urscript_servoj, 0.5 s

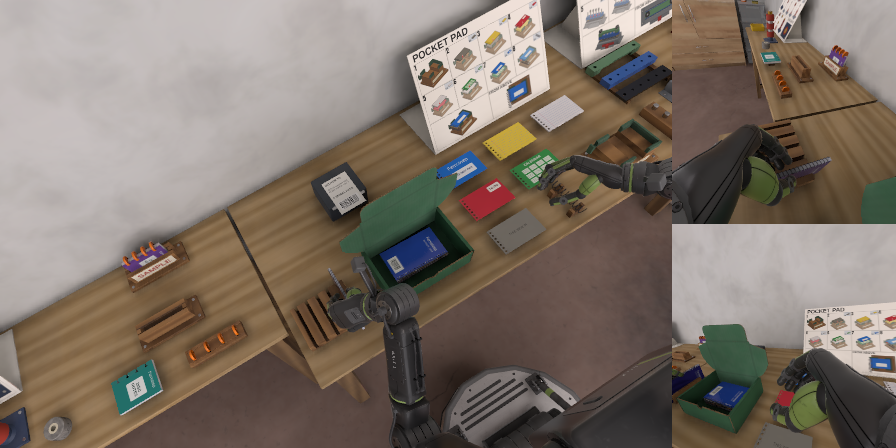R joints 2 78 -8 124 87 -23 39, 447 -223 202, 18 74 -65, 97 0 26, 25, tips 15 27 125, 21 67 125, 4 67 125, -12 68 122, -28 69 109. L joints 24 16 -15 114 -13 -109 111, 525 275 98, 59 -17 -79, 0 -98 20, 15, tips 15 -32 124, 21 -61 125, 4 -61 125, -13 -62 122, -27 -64 109. Torso joints 420. Base. Camera 187 324 1070, 46 -12 -88, -49 -86 -15
servoj([0.0286, 1.3536, -0.1439, 2.1647, 1.5142, -0.4016, 0.6743]) # right
rq_move(188) # right
set_thumb([0.015, 0.027, 0.125]) # right
set_index([0.021, 0.067, 0.125]) # right
set_middle([0.004, 0.067, 0.125]) # right
set_ring([-0.012, 0.068, 0.122]) # right
set_little([-0.028, 0.069, 0.109]) # right
servoj([0.4230, 0.2786, -0.2623, 1.9826, -0.2349, -1.9025, 1.9318]) # left
rq_move(215) # left
set_thumb([0.015, -0.032, 0.124]) # left
set_index([0.021, -0.061, 0.125]) # left
set_middle([0.004, -0.061, 0.125]) # left
set_ring([-0.013, -0.062, 0.122]) # left
set_little([-0.027, -0.064, 0.109]) # left
set_torso([0.420])
set_base([0.000, 0.000, 0.0000])

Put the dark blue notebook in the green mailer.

servoj([0.0300, 1.3533, -0.1444, 2.1644, 1.5150, -0.4029, 0.6740]) # right
set_thumb([0.015, 0.026, 0.125]) # right
set_middle([0.004, 0.067, 0.126]) # right
servoj([0.4048, 0.2868, -0.2772, 1.9587, -0.2310, -1.8685, 1.9603]) # left
rq_move(216) # left
set_thumb([0.015, -0.031, 0.124]) # left
set_middle([0.004, -0.062, 0.125]) # left
set_base([0.000, 0.000, 0.0002])
